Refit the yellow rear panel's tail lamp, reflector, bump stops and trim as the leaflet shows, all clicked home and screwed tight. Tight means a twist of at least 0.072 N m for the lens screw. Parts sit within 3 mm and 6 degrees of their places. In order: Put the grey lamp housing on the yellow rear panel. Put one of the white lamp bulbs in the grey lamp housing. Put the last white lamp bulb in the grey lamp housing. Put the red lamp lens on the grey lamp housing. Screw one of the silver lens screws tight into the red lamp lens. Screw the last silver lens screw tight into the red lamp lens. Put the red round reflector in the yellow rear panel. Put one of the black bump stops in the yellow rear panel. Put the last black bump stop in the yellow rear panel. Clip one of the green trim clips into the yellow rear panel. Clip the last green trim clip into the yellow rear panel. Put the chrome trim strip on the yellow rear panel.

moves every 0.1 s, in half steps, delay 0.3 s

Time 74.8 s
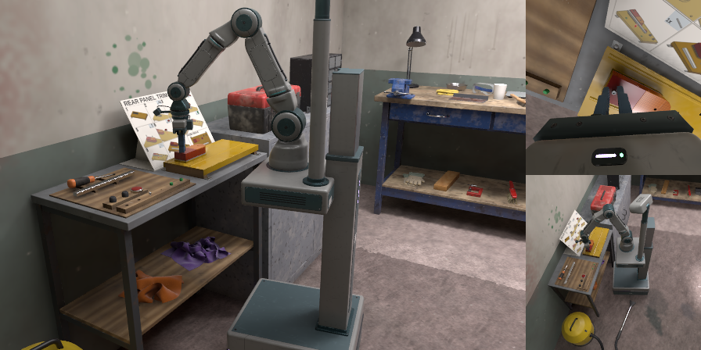C519 R422622681500600500475500597014e486502674

R500500500500388500500
R500500500500386500500
R501500502500386500500
R501500502500388500500
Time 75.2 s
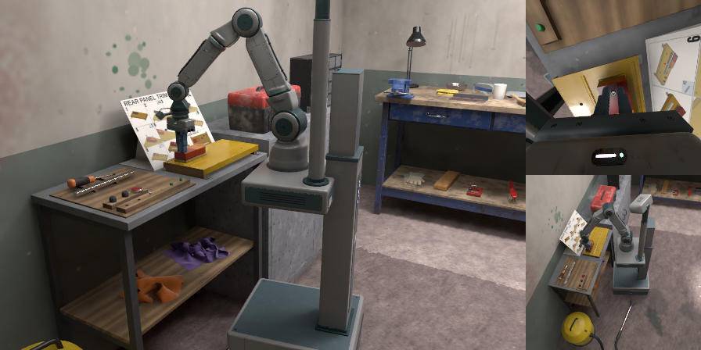C519 R422621681500600500417500556014e487503677

R500500500499388498500
R500500500499388498500
R500500500500386500500
R500500500500394500500
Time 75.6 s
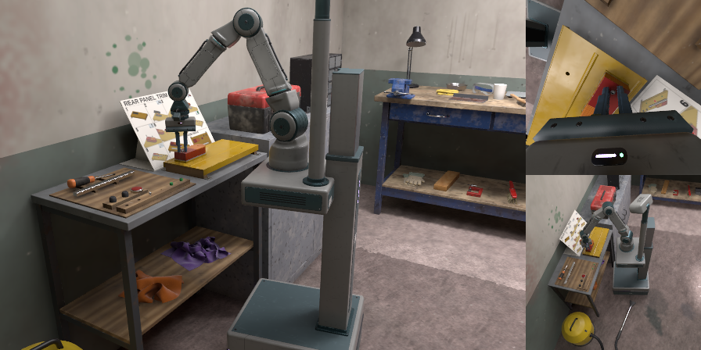C519 R422621681500600500403500476014e487503681

R500500500500434500500
R498500501498476501500
hold
R500500500500500500486
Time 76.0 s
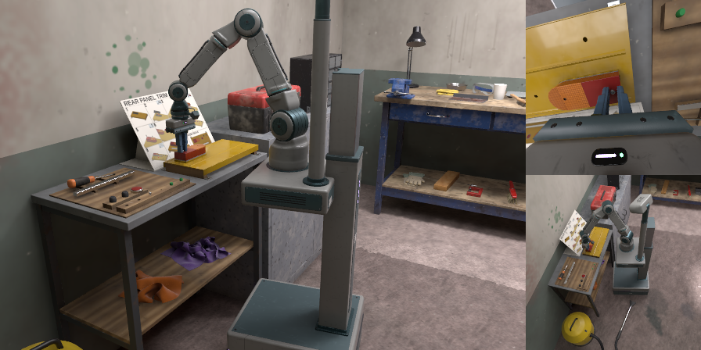C519 R422621681500600500450501414014e488504687

hold
hold
hold
R500500497500508500500
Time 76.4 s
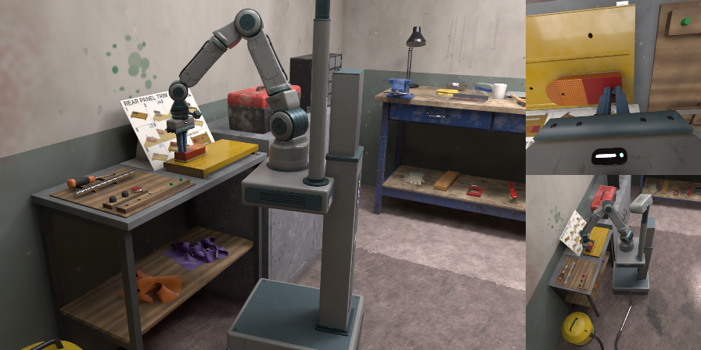C519 R422621681500600500451500413008e488504688

R500500497500546500500
R500500497500588500500
R500500497500610500500
R500500497500614500500
R500500497500616500500
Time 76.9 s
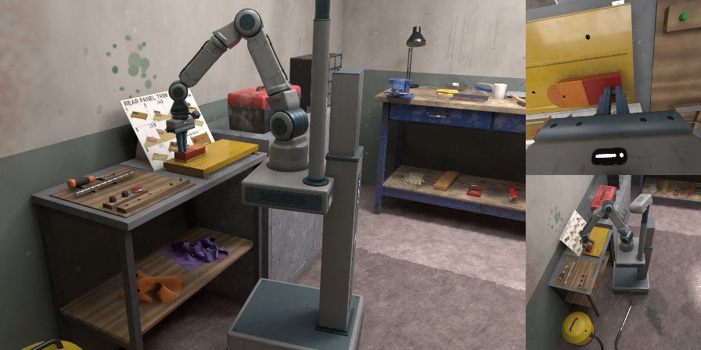C519 R422621681500600500440500420008e488504687

R499500496500616500500
R498500497500614500500
R498500497500614500500
R498500497500616500500
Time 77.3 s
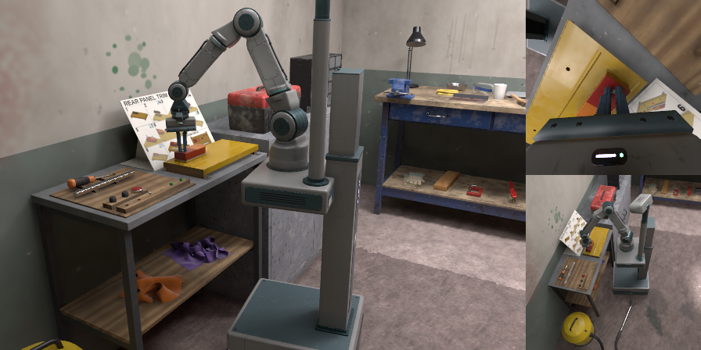C519 R422622682500600500401500488008e487503682

R498500497500616500500
R498500497500614500500
R498500497500614500500
R498500497500614500500
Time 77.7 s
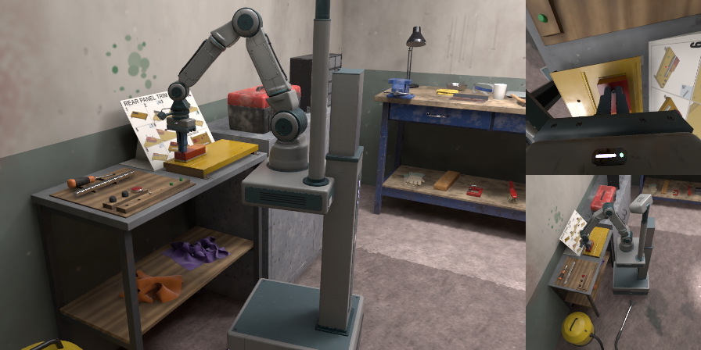C519 R422622682500600500432500573008e487502676

R496500498500616500500
R496500498500616500500
R496500498501614502500
R496500498501614502500
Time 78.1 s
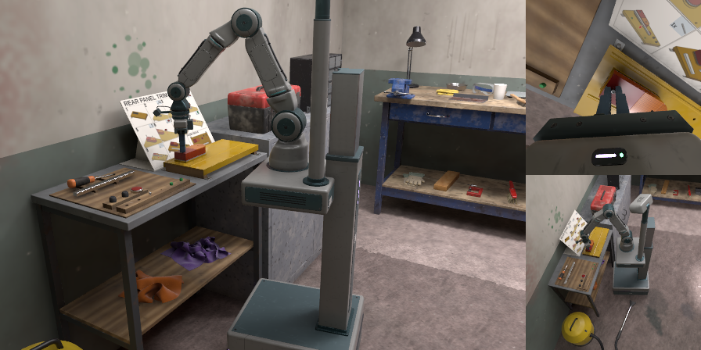C519 R422622681500600500497500600008e486502673

R496500498500616500500
R496500498500616500500
R496500498500616500500
R497500500500614500500
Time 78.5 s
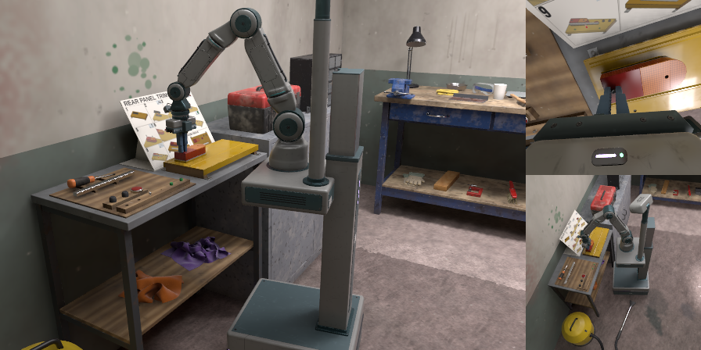C519 R422621681500600500572500569008e486502669

R499500498500614500500
R499502498500616500500
R499502498500614500500
R499502498500614500500
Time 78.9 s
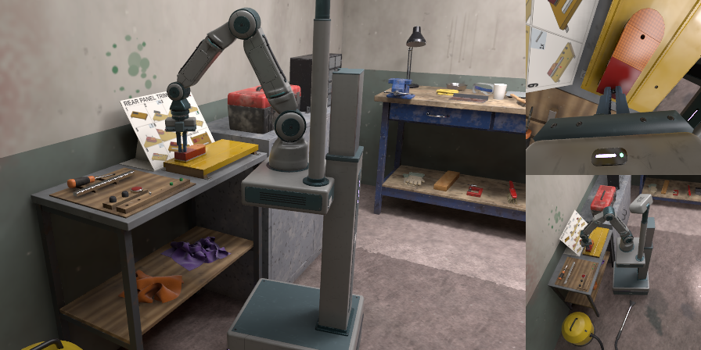C519 R422621681500600500599500483008e485503664

R499502498499606498500
R500502497499568498500
R500502497500526500500
hold
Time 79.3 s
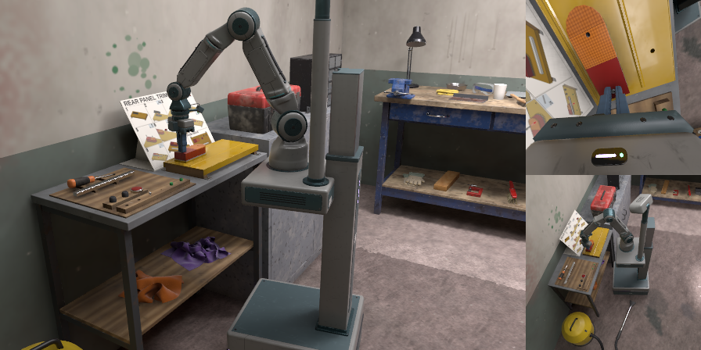C519 R422621682500600500554500416008e484503659

hold
R500502497499500498510
R500502497499500498506
R500502500500492500500
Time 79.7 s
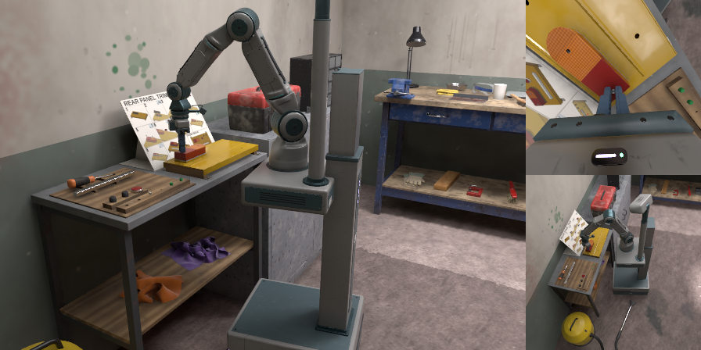C519 R422621682500600500535501406008e484503658

R500502500500452500500
R499502498498410501500
R499500498498390501500
R499500498498386501500
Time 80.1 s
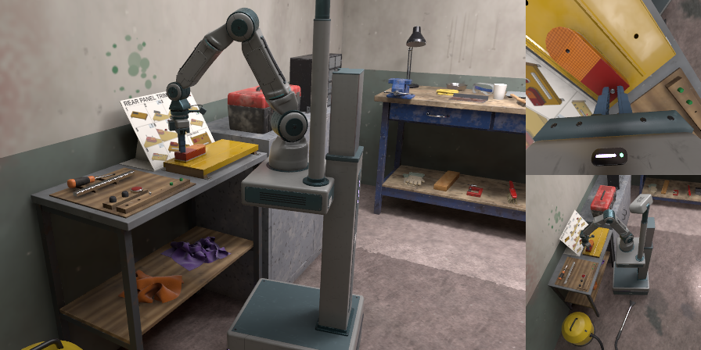C519 R422621681500600501540500409014e484503659

R500500500500386500500
R500500503500386500500
R498500501500388500500
R500500500500388500500
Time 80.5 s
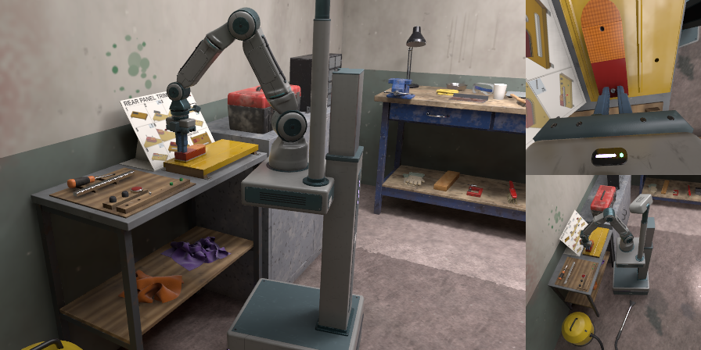C519 R422621681500600500593500465014e485503664

R500500500500386500500
R500500500500386500500
R500500500499388498500
R501500502499388498500
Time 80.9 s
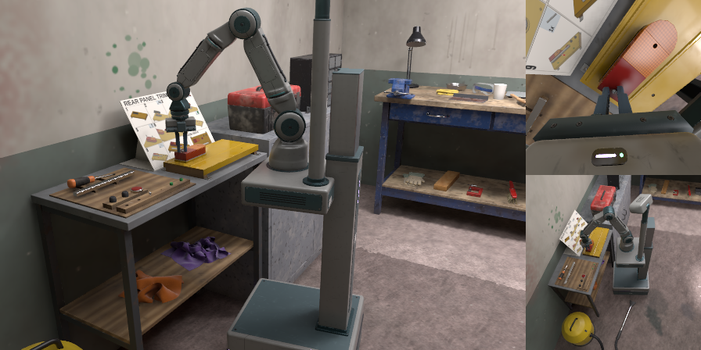C519 R422621681500600500589500545014e485502668

R501500502500386500500
R500500500498386501500
R500500500500388500500
R500500500500388500500
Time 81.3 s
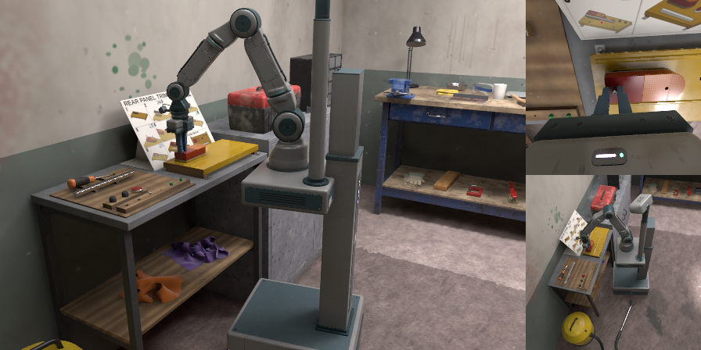C519 R422622681500600500527500596014e486502672

R500500500500386500500
R501500502500386500500
R500500500500388500500
R500500500500388500500
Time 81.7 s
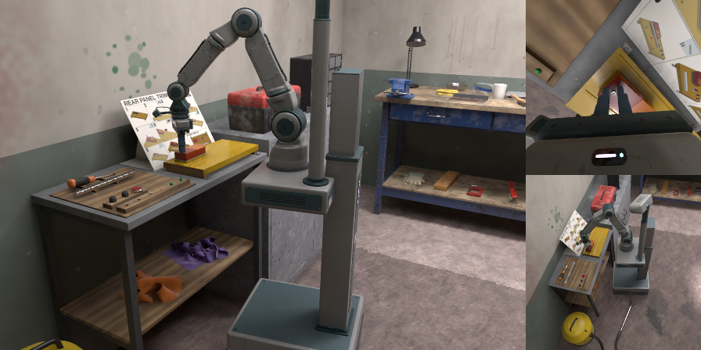C519 R422621681500600500447500585014e487503676

R500500500500386500500
R501500502499386498500
R501500502499388498500
R500500500500388500500
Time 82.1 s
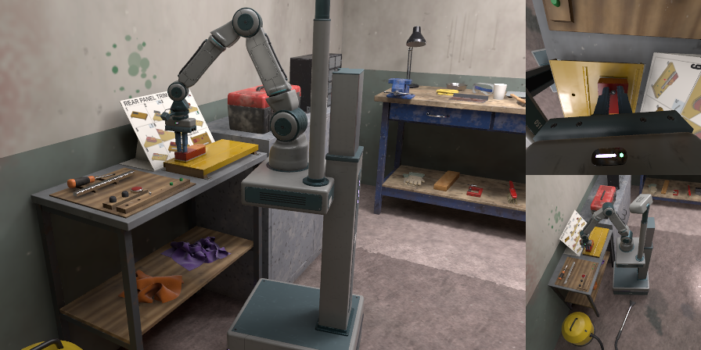C519 R422621681500600500402500517014e487503680

R500500500500388500500
R500500500500394500500
R498500501498432501500
R500500500
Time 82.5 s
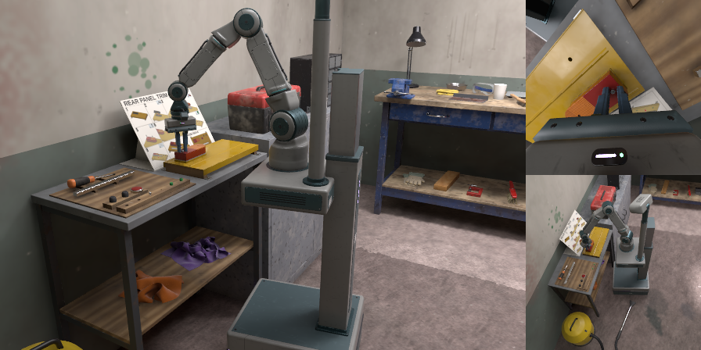C519 R422621681500600500415500447014e488504684

hold
R500500500500500500486
hold
hold
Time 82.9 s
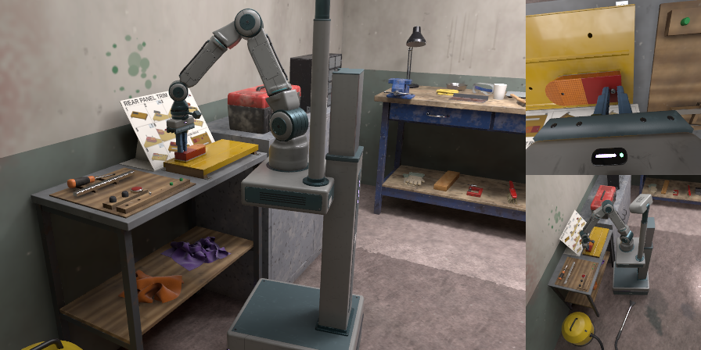C519 R422621681500600500451500413014e488504688

hold
R499500498500508500500
R499500498500548500500
R499500498500588500500
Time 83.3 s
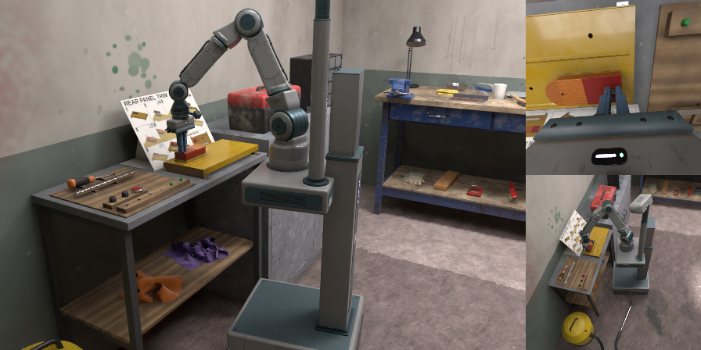C519 R422621681500600500452500413008e488504688

R499500498500610500500
R499500498500614500500
R499500498500614500500
R499500498500614500500
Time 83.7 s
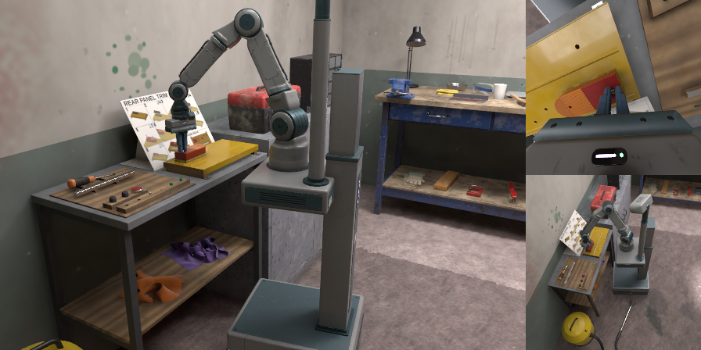C519 R422622681500600500414500449008e488504684

R498500497500616500500
R498500497500616500500
R498500497500614500500
R498500497500614500500
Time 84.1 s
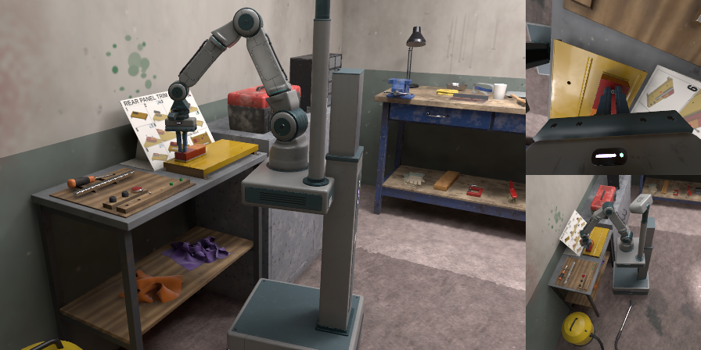C519 R422622682500600500404500530008e487503679

R498500497500614500500
R498500497500614500500
R498500497500616500500
R498500497500616500500
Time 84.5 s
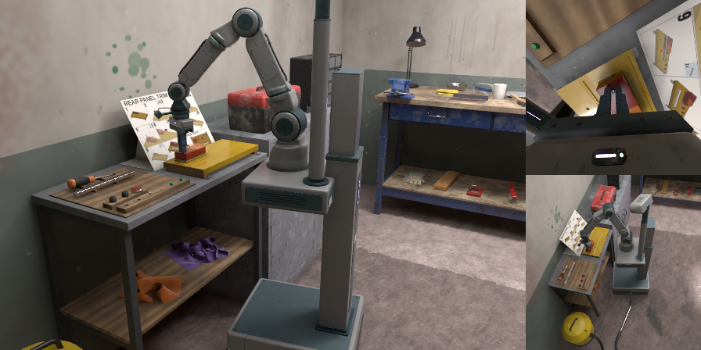C519 R422622681500600500457500590008e487502675

R498500497500614500500
R496500498500614500500
R496500498500616500500
R496500498500616500500
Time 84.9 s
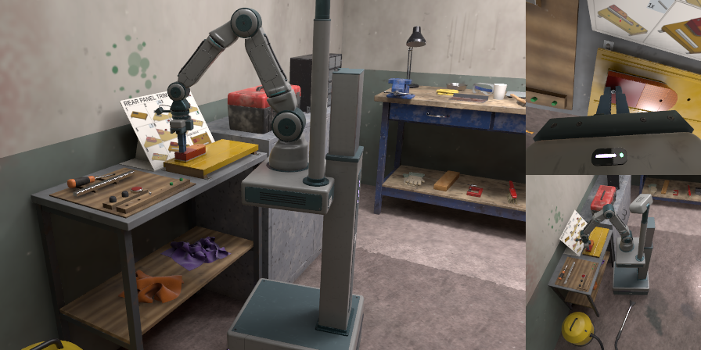C519 R422622681500600500538500592008e486502671

R498500497500614500500
R498500497500614500500
R498500497500614500500
R498500497500616500500
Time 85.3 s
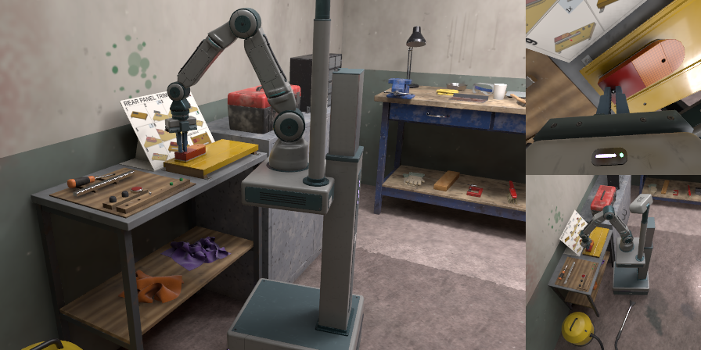C519 R422621681500600500590500543008e485502668

R499500498500616500500
R499502498500614500500
R499502498500614500500
R498502497499608498500
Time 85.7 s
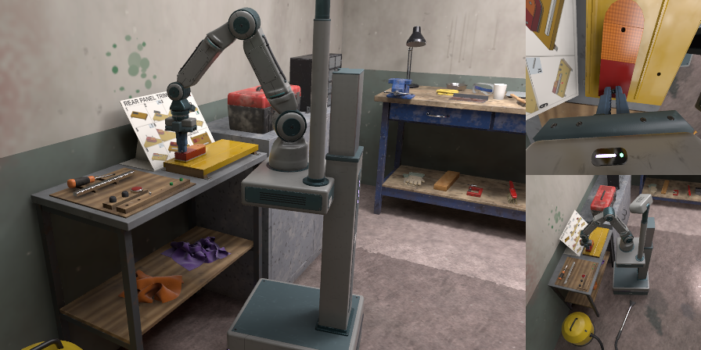C519 R422621681500600500588500453008e484503663

R499502496499568498500
R499502496500526500500
hold
hold
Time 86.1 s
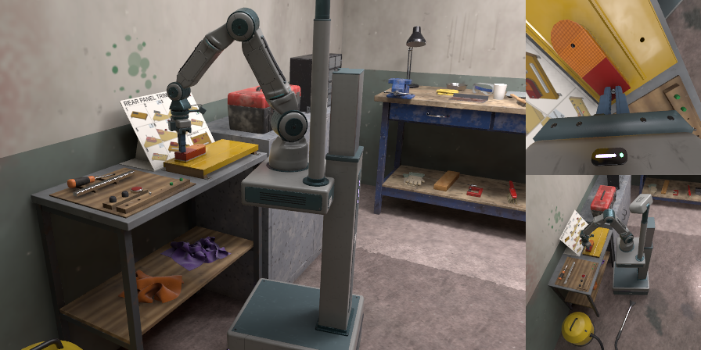C519 R422621682500600500540500408008e484503659

R500502497499500498510
R500502497499500498506
R499502498
R500502500498500501500
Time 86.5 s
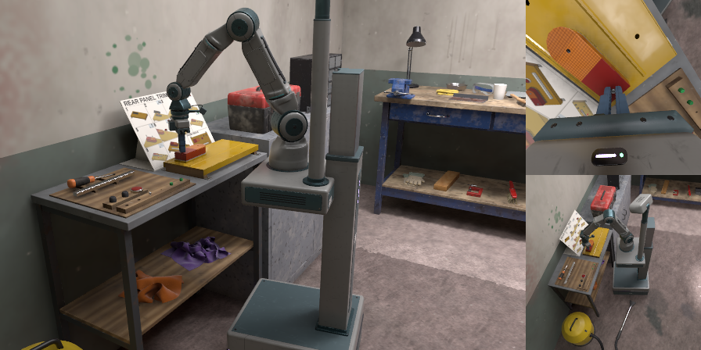C519 R422621682500600501535501406008e484503658

R499502498498492501500
R500502500500454500500
R500502500500412500500
R500502500498390501500
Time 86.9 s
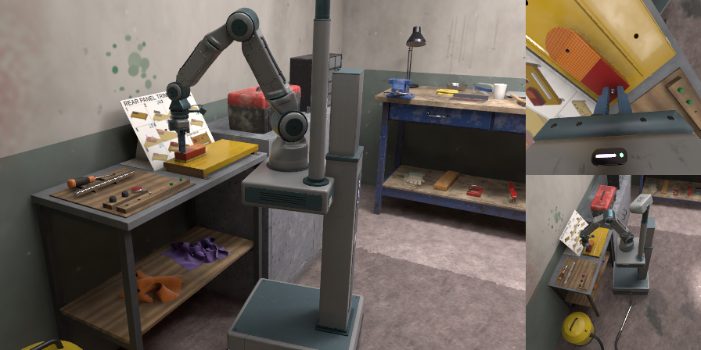C519 R422621681500600500537500407014e484503658

R499500498498386501500
R499500498500386500500
R498500501500386500500
R501500502500386500500
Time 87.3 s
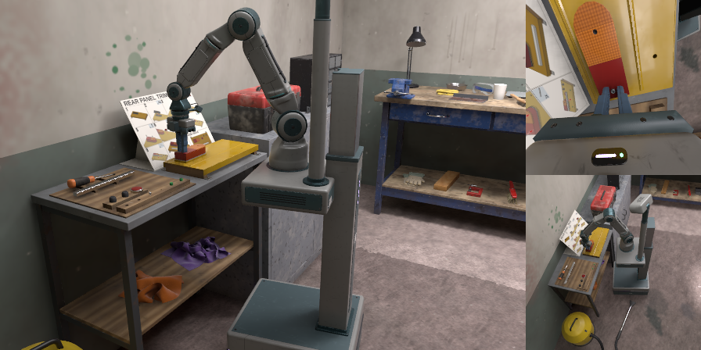C519 R422621681500600500584500446014e484503661

R500500500500388500500
R500500500499388498500
R500500500499386498500
R501500502498386501500
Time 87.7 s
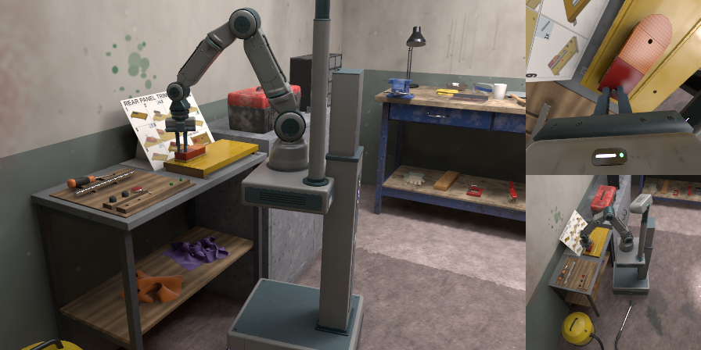C519 R422621681500600501593500536014e485502667

R500500500498388501500
R500500500500388500500
R500500500500386500500
R500500500500386500500
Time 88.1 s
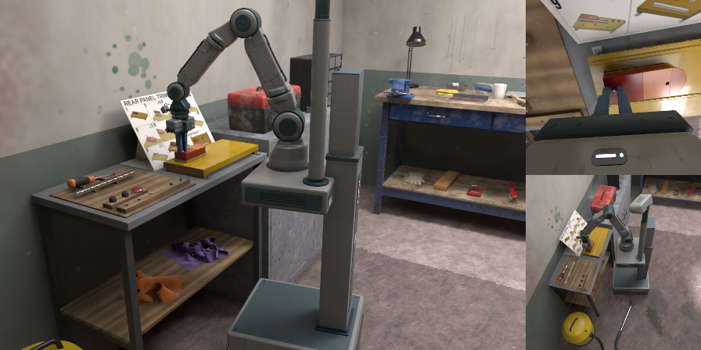C519 R422621681500600500537500593014e486502671

R501500502500388500500
R500500500500388500500
R500500500500386500500
R500500500500386500500
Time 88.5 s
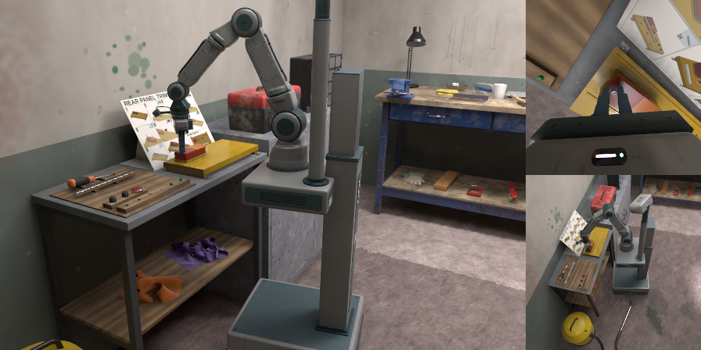C519 R422621681500600500465500594014e486502674

R501500502500388500500
R501500502500388500500
R500500500500388500500
R500500500499386498500
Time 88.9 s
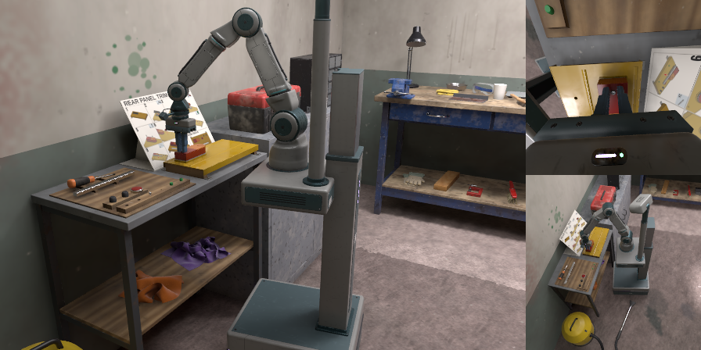C519 R422621681500600500404500528014e487503679

R500500500499386498500
R498500501500388500500
R500500500500396500500
R500500500500434500500
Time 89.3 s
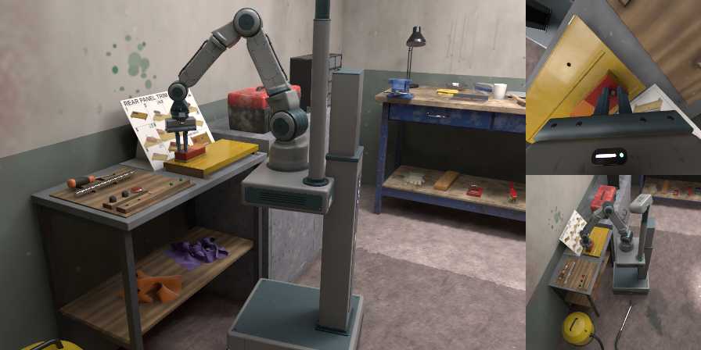C519 R422621681501600500415500447014e488504685

R500500500498474501500
hold
R500500500500500500486
hold
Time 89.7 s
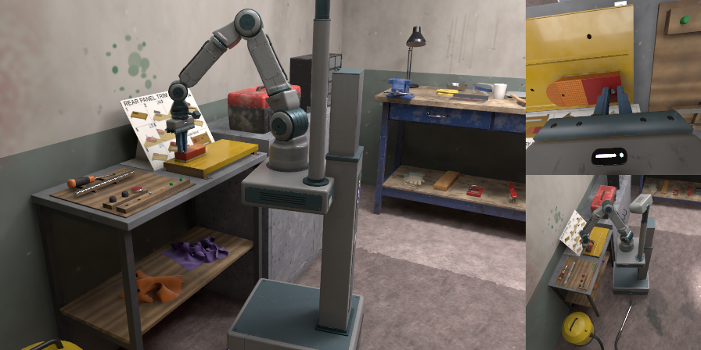C519 R422621681500600500451500413014e488504688

hold
hold
R499500498500508500500
R499500498500548500500
R499500498500590500500
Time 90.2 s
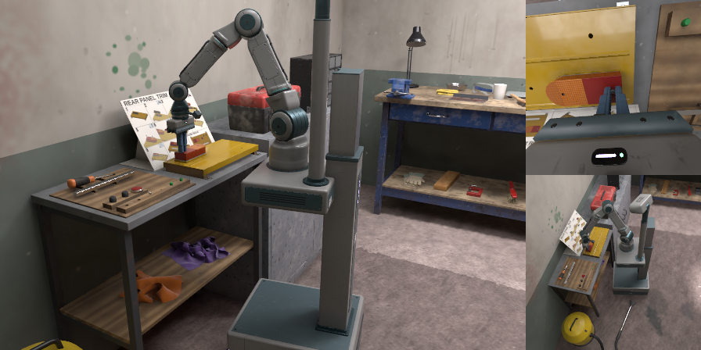C519 R422621681500600500452500412008e488504688

R499500498500608500500
R499500498500612500500
R499500498500614500500
R499500498500616500500
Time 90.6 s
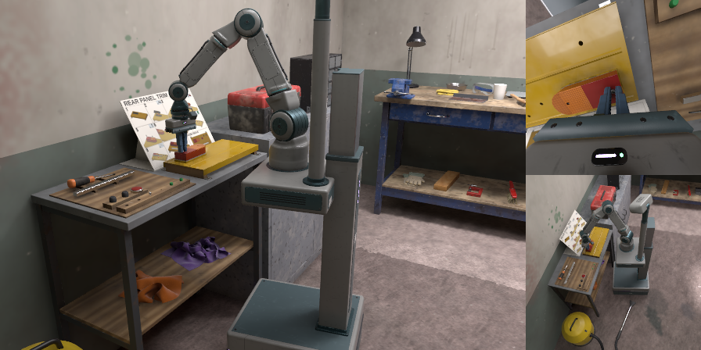C519 R422621681500600500419500441008e488504685

R499500498500614500500
R498500497500614500500
R498500497500614500500
R498500497500614500500
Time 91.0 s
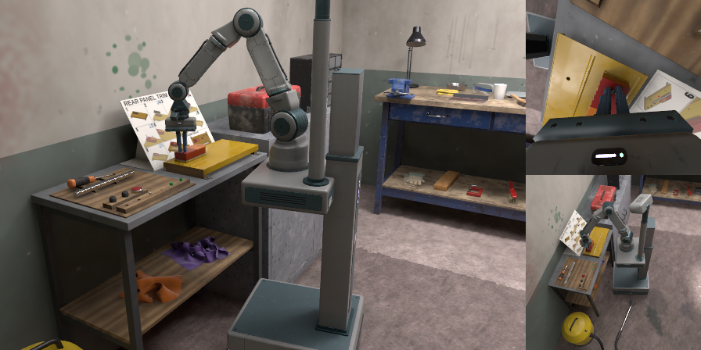C519 R422622681500600500400500509008e487503681

R498500497500614500500
R498500497500614500500
R498500497500616500500
R498500497500616500500
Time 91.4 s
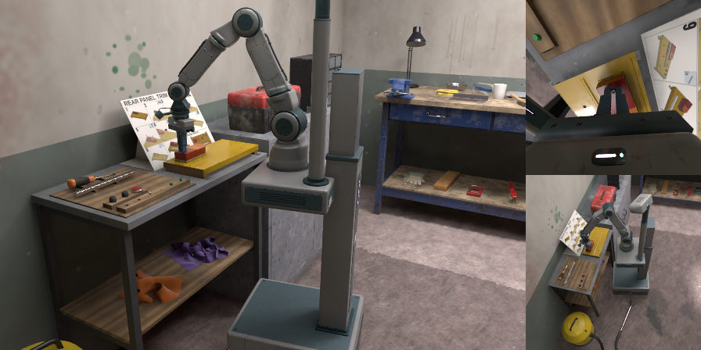C519 R422622681500600500448500585008e487502675

R498500497500614500500
R498500497500614500500
R498500497500614500500
R498500497500614500500
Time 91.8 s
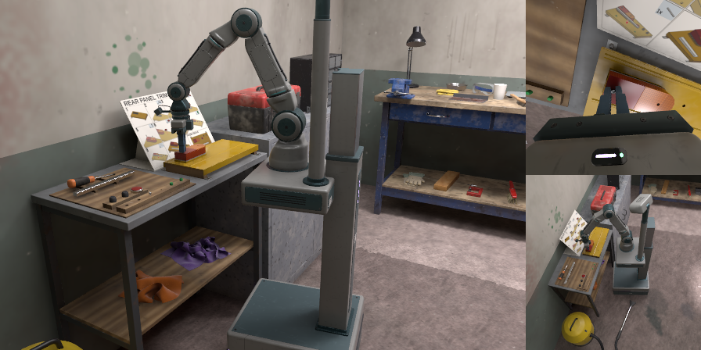C519 R422622681500600500519500598008e486502672

R498500497500614500500
R498500497500614500500
R498500497500616500500
R499500498500616500500
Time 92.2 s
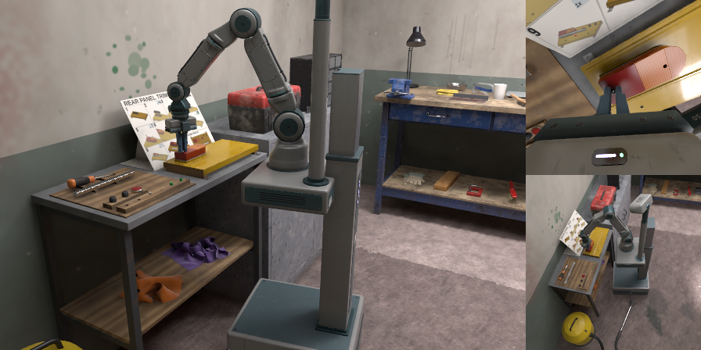C519 R422621681500600500585500553008e485502668

R497502500500614500500
R498502501500614500500
R500502500500614500500e494504469
R502502499502606499500
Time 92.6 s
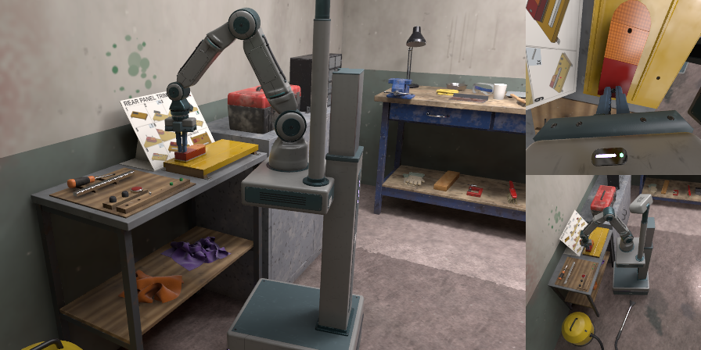C519 R422621681500600500593500462008e484503663

R502502499502568499500
hold
hold
hold
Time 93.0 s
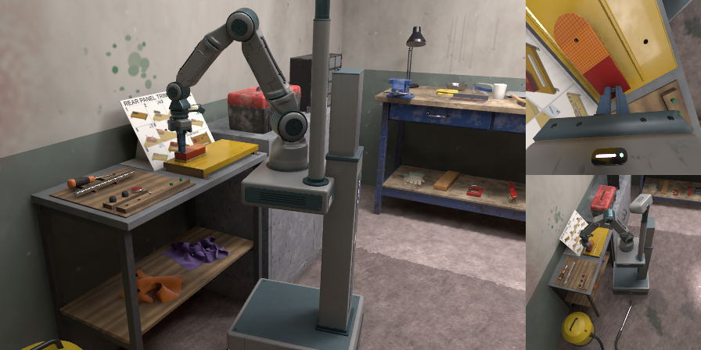C519 R422621681500600500546500411008e483504658

R503502498499500498510
R503502498499500498506
hold
hold
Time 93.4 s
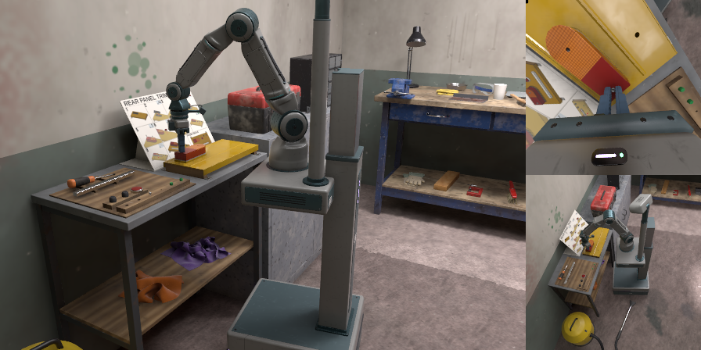C519 R422621681500600500535500406008e483504657

R501496502
R501486502
R500478497500494500500
R499478488500486500500
R492482468500470500500
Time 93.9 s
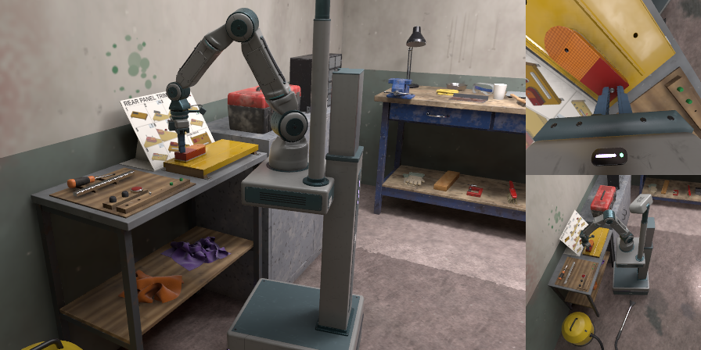C519 R422621681500600500535500406014e483504657

R488484443500450500500
R484488421500432500506
R481492408500420500500
R479498402500416500500
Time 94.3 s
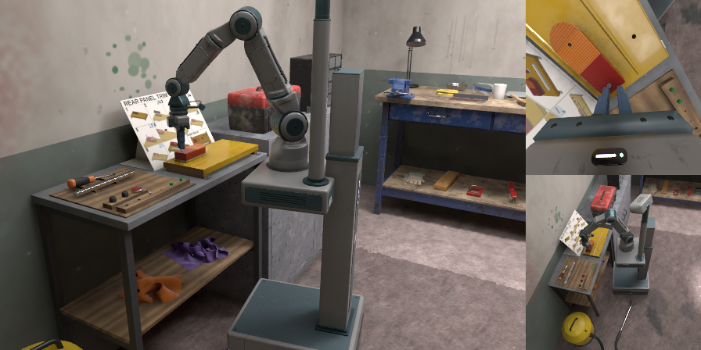C519 R421617676500600500550500413014e487502657

R481500401498414501500
R481500401498414501500
R478500400500414500500
R479500399500414500500
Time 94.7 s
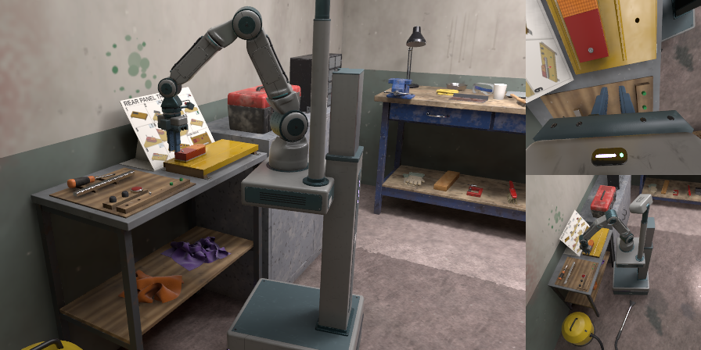C519 R417615657500600501589500455020e487502653

R479500399498414501500
R481500401497416500500
R479500402500416500500
R481510408500416500500
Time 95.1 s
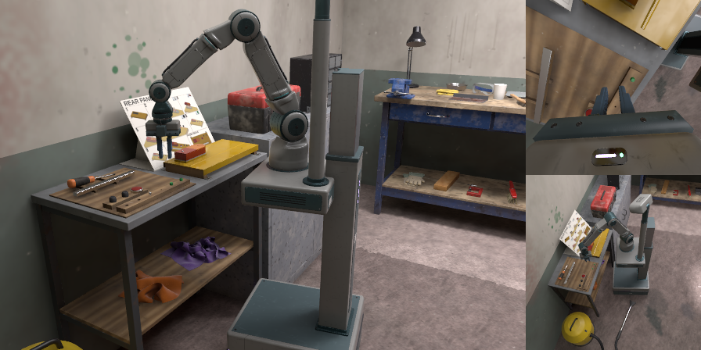C519 R413615635500600501598500518020e483505648

R484522418500418500500
R485536436497424500500
R489550450497432500500
R492552468498444501500
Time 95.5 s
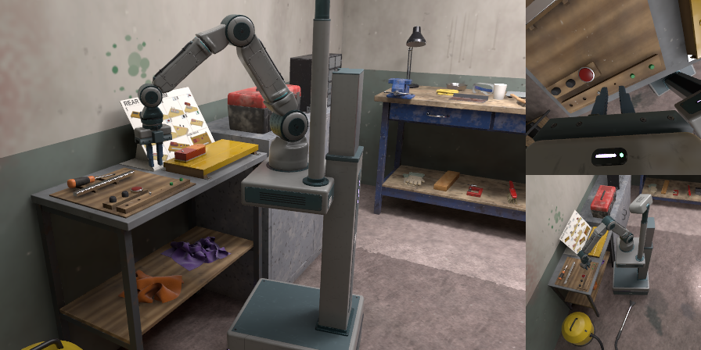C519 R410617615500600501569500572020e476510643

R496540478500460500500
R499524488500478500500
hold
R500500500498498501500
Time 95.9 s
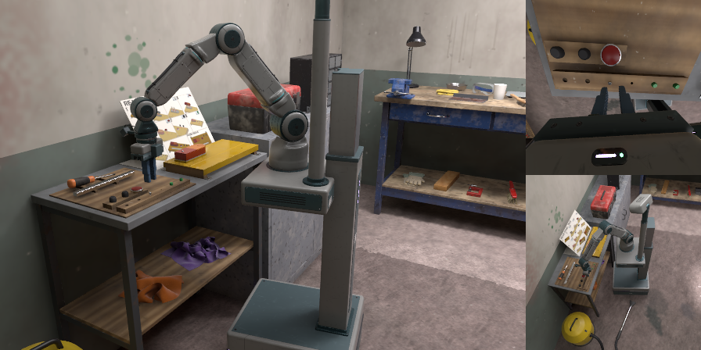C519 R407627605500600500530500596020e469516640

hold
R500500500
R500504500
R500512503
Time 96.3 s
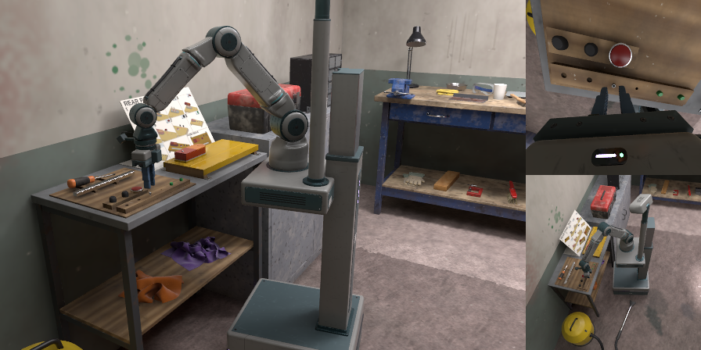C519 R407629604500600500523500597020e468516640

R500518503
R498520501
R500518500
R500516500
